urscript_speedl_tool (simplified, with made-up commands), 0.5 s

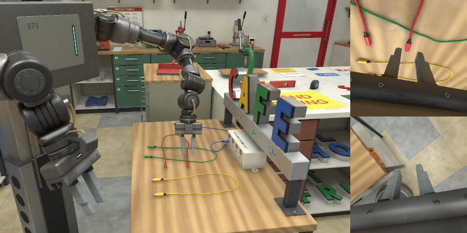R -166 384 467, 39 91 -12, -31 0 -95, 28. L 57 577 1027, 0 94 -34, 100 0 1, 28. Base. Camera 637, 0 38 93, 100 0 0

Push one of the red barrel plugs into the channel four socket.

right: speedl(in_tool([0.000, 0.000, 0.000, 0.00, 0.00, 0.00]), a=5)
right: rq_move(189)
left: speedl(in_tool([-0.004, -0.003, 0.050, -0.02, 0.00, -0.01]), a=5)
left: rq_move(191)
set_base([0.000, 0.000, 0.000])
